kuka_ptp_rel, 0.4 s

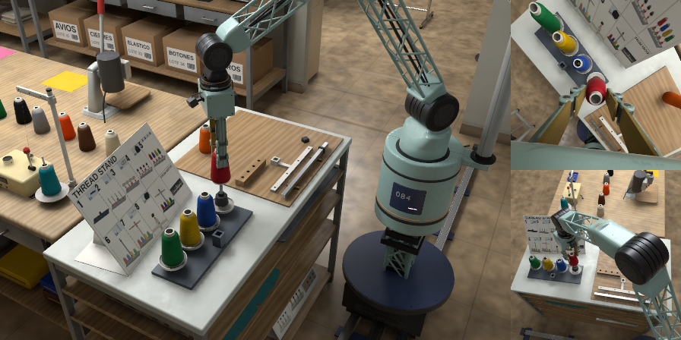R joints 39 31 90 0 60 5, 652 -501 242, 0 0 -100, -69 -72 0, 52. Torso joints 67. Camera 1784 256 1155, -71 -40 -58, -48 88 0

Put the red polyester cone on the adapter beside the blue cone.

PTP_REL {A1 0.01, A2 0.67, A3 0.74, A4 0.01, A5 -1.39, A6 -0.01}
GRIP(42.2)
